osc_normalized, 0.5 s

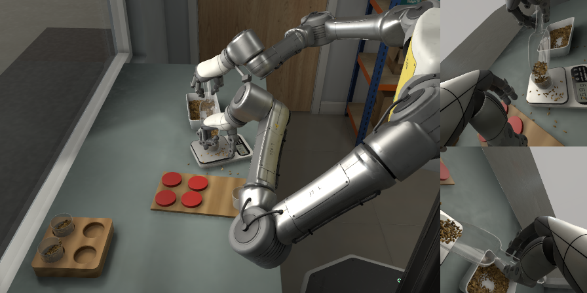R 682 -148 169, 21 -38 -90, 89 45 1, 15, tips 16 35 134, 26 66 135, 7 66 135, -11 47 60. L 559 61 122, 0 0 -100, -97 23 0, 65, tips 12 -10 134, 26 -92 136, 7 -91 136, -11 -43 71. Base. Camera 210 950 863, 29 -74 -61, -93 -36 0

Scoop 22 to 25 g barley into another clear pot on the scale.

[0.012, -0.028, -0.030, 0.063, 0.032, -0.001, 0.99, 0.000, 0.005, -0.006, 0.000, 0.000, 0.000, 0.000, 0.000, 0.000, 0.000, 0.000, 0.000, 0.000, 0.000, 0.000, 0.000, 0.000, 0.000, -0.27, 0.000, 0.000, 0.000, 0.000, 0.000, 0.000, 0.000, 0.000, 0.000, 0.000, 0.000, 0.000, 0.000, 0.000, 0.000]
